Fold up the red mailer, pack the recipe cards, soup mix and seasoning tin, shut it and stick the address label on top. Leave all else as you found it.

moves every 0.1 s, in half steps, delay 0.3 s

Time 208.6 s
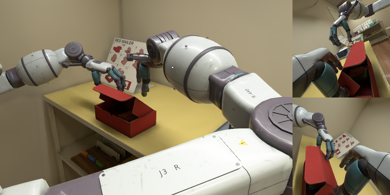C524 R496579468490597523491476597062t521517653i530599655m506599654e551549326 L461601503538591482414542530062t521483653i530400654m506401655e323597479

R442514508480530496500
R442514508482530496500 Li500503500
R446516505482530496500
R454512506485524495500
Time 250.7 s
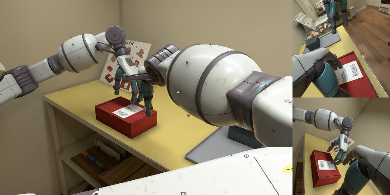C524 R500583441495594534487466593068t521498654i521618655m509554593e553540293 L473598491483599502420485558087t521494654i530389655m506384655e361584488

L412476544499482489500e398492485
L412476543499482489500
L418478538499486489500
L432482532499488491500
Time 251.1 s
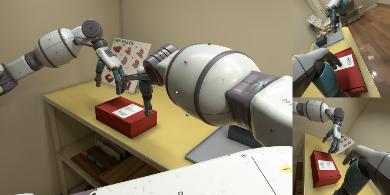C524 R500583441495594534487466593068t521498654i521618655m509554593e553540293 L451592502493600501412494546099t521502653i530383655m506382654e338582486

L457490522499492496500
L484498511
hold
L503500499500500500500
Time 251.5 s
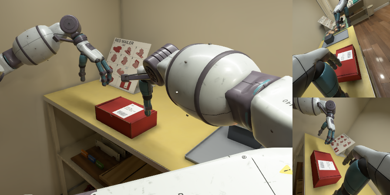C524 R499583441495594534487466593068t521498654i521618655m509554593e553540293 L437588508500600500407500538099t521502653i530383655m506382654e323582481

hold
L498500499
hold
hold
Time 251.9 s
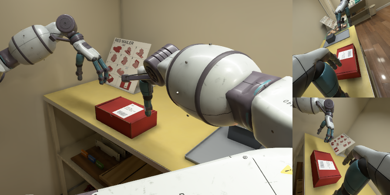C524 R500583441495594534487466593068t521498654i521618655m509554593e553540293 L437588508500600500407500538099t521502653i530383655m506382654e323582481

hold
hold
hold
hold
